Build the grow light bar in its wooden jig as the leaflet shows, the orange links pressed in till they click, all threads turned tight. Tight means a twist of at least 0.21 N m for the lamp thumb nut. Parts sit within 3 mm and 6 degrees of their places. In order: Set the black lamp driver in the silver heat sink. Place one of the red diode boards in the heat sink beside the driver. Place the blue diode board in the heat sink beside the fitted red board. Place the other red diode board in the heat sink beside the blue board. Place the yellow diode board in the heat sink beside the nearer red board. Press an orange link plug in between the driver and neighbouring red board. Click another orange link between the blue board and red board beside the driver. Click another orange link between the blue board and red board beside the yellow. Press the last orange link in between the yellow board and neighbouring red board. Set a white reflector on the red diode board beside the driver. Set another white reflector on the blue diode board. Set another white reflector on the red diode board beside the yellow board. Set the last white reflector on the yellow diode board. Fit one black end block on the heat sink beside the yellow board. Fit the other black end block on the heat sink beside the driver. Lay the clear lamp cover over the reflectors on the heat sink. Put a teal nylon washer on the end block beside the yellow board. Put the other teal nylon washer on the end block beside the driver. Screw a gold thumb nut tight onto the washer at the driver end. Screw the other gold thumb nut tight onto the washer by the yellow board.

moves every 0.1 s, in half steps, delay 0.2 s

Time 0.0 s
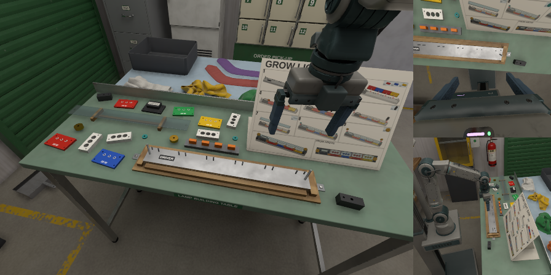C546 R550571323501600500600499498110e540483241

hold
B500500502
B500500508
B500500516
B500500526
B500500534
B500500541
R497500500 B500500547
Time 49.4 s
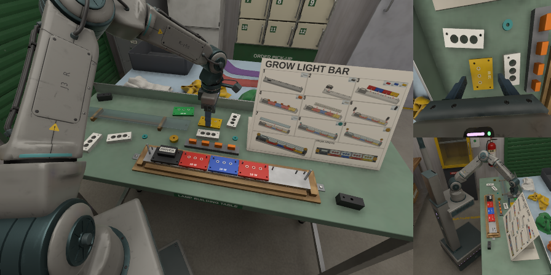C546 R504624397500600501477501403072e444522349

R500518500
R500510500
R500504500
hold
R500500500500500500473
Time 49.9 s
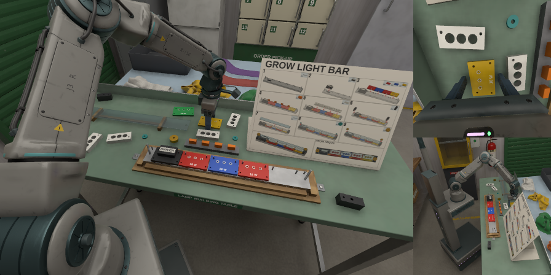C546 R504629397500600501477501403072e445525350

hold
hold
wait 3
R501490499
R501476496
R500450483
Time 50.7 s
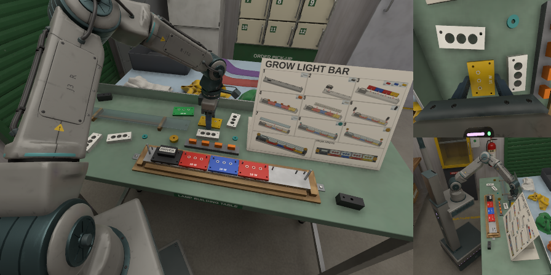C546 R504629397500600501477501403055e445525351

R500432466
R507436436
R516454411
R531474393e507452453
R543486384
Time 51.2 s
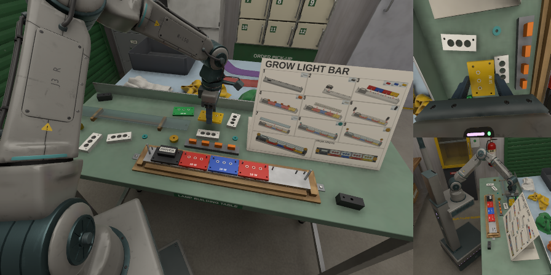C546 R505617389500600501477501403055e443516343

R556496386
R565498390
R575500394
R582500401499498499500
R591500410
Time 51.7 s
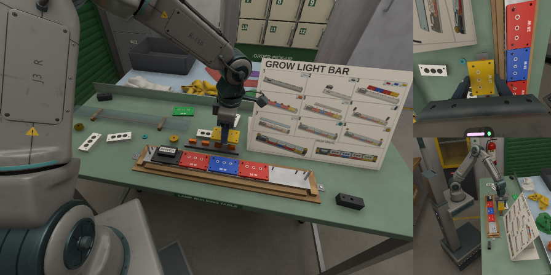C546 R518613360500600501477501403055e451505332

R596500415500496500500
R602502427500496500500e578524496
R601502440500496500500
R584506459
R564508473
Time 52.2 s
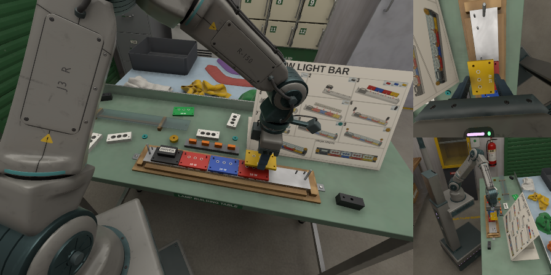C546 R543613337500600501480501402055e470507328

R537512486
R517514494
R506510500
R501506501
R500502500500498500500
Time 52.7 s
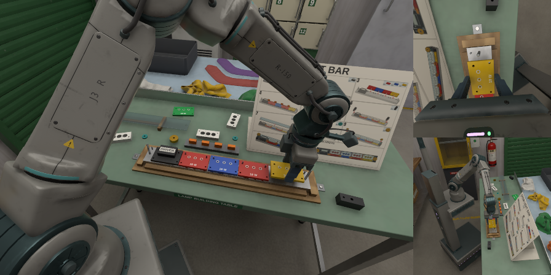C546 R558616330500600501481501402055e482514328

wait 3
R499498501
hold
hold
R500504500
R500510500
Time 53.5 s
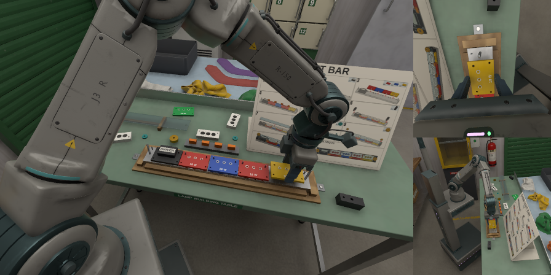C546 R558616330500600501482501402055e483514328

R500512500
R500512500
R499512499
R499510499
R500510500
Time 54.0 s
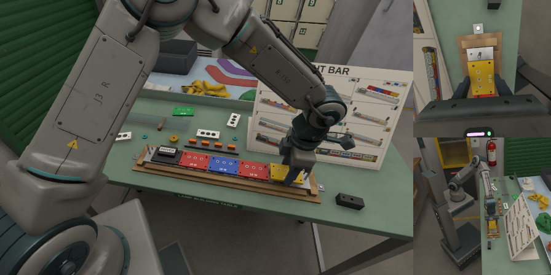C546 R558619331500600501482501402055e483515329

R500508500
R500504500
R500504500
hold
hold
R500500500
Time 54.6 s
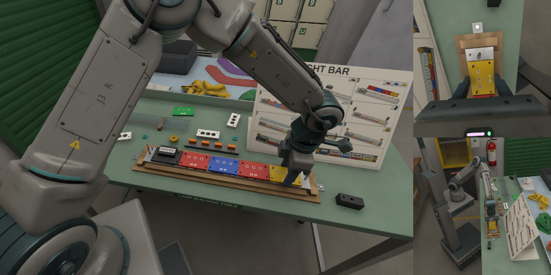C546 R558621330499600501482500402055e484516329

hold
hold
hold
R500500500500500500511
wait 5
R499490501
R494480503
